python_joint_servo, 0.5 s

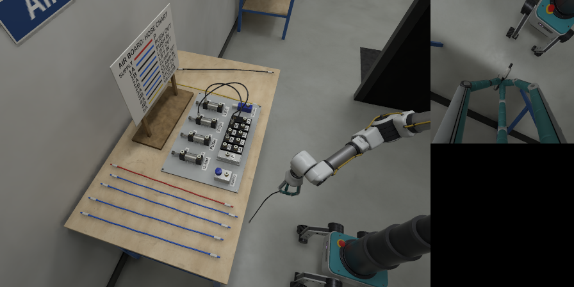R joints 25 23 -58 88 33 -83 -41, 478 -117 703, 0 0 -100, -2 100 0, 0, tips 0 -10 200, 2 4 200, -4 3 201. Torso joints 500. Base. Camera 659 445 1841, 17 -53 -83, -95 -30 -1
arm.servo_j([0.429, 0.408, -1.015, 1.528, 0.574, -1.448, -0.717])
arm.gripper.move(0.000)
arm.move_thumb(0.000, -0.010, 0.200)
arm.move_index(0.002, 0.004, 0.200)
arm.move_middle(-0.004, 0.003, 0.201)
torso.move(0.500)
base.move(0.000, 0.000, 0.000)

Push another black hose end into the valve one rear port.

arm.servo_j([0.369, 0.480, -0.787, 1.893, 0.609, -1.787, -0.261])
arm.gripper.move(0.049)
arm.move_thumb(0.000, 0.021, 0.186)
arm.move_index(-0.031, -0.018, 0.179)
arm.move_middle(0.031, -0.018, 0.179)
